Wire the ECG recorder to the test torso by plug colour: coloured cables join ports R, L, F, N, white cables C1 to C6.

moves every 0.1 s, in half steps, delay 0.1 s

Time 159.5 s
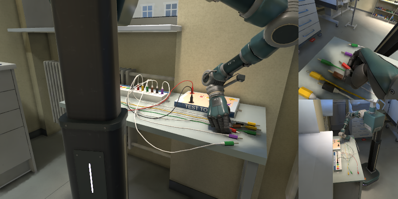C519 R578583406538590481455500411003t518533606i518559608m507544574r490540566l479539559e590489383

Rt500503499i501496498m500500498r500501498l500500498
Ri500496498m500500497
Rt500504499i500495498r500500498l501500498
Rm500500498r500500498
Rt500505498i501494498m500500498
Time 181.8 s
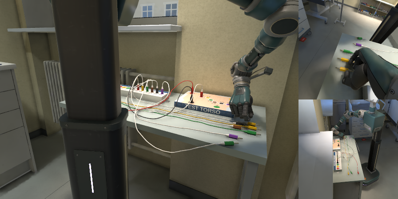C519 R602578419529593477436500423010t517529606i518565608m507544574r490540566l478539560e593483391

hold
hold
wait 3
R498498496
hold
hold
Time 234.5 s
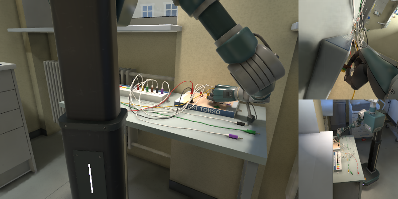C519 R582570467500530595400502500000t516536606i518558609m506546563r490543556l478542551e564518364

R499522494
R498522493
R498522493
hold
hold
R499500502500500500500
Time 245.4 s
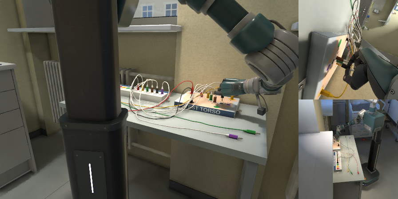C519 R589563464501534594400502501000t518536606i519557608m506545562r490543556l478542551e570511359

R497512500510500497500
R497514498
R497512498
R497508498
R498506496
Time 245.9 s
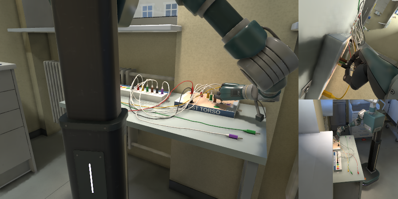C519 R589566464502529596400503501000t518536606i519557609m506545562r490543556l478542551e568514361

hold
hold
hold
hold
Rt502517490
R498504499t503521486i505478482
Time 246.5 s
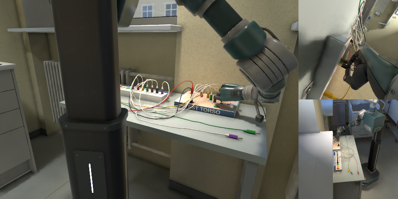C519 R589566463502529596400503501000t518536606i519557609m506545562r490543556l478542551e568514361

R498506499499500502500t503522485i505477481
R500510497
R500516497
R500520497
R498520496
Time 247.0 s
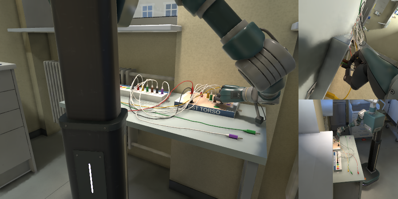C519 R589568463501528596400502501000t517536605i519557609m506545562r490543556l478542551e568515362

R498524493
R499528494
R498526496497500500500
R498520496
hold
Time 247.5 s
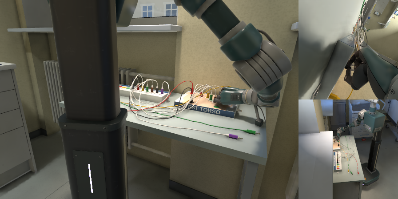C519 R589570463501528596400502500000t515537605i518558609m506545562r490543556l478542551e568515364

hold
R499500502500500500500
hold
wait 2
R497498500500500500500
hold
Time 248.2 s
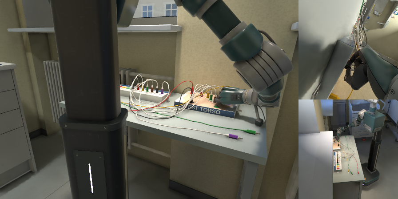C519 R589570463501528596400501500000t516536605i519558609m506545562r490543556l478542551e568515363

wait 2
R497500500t504521486i505477482
R497508498498500499500t502511494i502488493
R498516496t500499500i500499500
Ri500501500
R500510497498500499500t501498500i500502500
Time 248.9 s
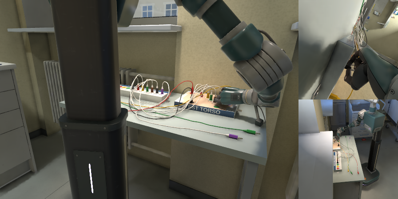C519 R589571463501529596400502500001t515535606i518558609m506545562r490543556l478542551e567516364

R500496500501500498500t500498500i500503500
R498490499t500496500i500503500
R498488496t501495501i500507499m500499505r500498503l500499501
R498488489t501497501i499504499m500499506r500498506l501498505
R497484478498498499500m500500506r500499505l500498504
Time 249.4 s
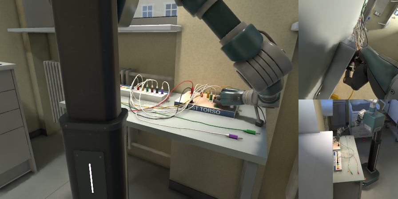C519 R589570462501528596400502500009t516530606i518564609m506544565r490541557l478541552e568515362

R497478465495496496500t501500500m500500506r500500503l501499506
R499466449486492492500m500500505r500500502
R497458438477488485500m500499504r500500502l501499503
R493456430463480476500m500500502r500500502l500500502
R489460426452476471500r500500502l500500501
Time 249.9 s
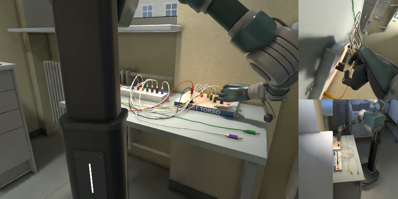C519 R589563451497540592401509493009t517530606i517565608m506543573r490541563l479539559e574501349

R483474424444472468500r500500502e551392473
R475492423438468465500r500500502e531426486
R474506422437466464500e514464495
R475510421436466461500e506488502
R473514419435468460500e503506510
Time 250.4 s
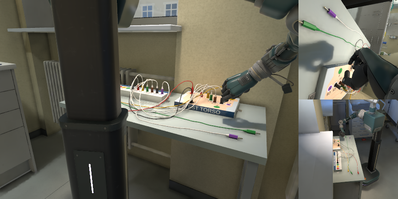C519 R584561431495580560412525459010t517530606i517565608m506544574r490541566l479539559e581484345

R474514422435468460500e518494526
R473514424434468462500
R471516425435468463500
R474518435444472468500
R477520445455478473500
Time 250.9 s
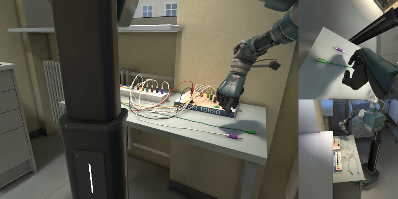C519 R578566409516598510437518424010t517530606i517565608m506544574r490541566l479539559e590476357

R480522450460482477500
R482530451463482479500
R484538455471484483500
R482542464478490489500
R487536475486494492500
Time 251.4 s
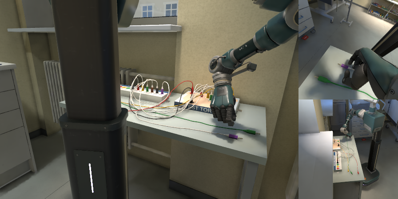C519 R575573396534593484452503413010t517530606i517565608m506544574r490541566l479539559e590484367

R491526486492496497500
R493516492496498499500
R495508496
hold
hold
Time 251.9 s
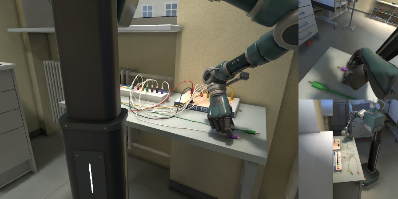C519 R573578393537591480453499411010t517530606i517565608m506544574r490541566l479539559e588490367

hold
R499506502501498498500
R498514503
R498520503
R498518503
R497516500
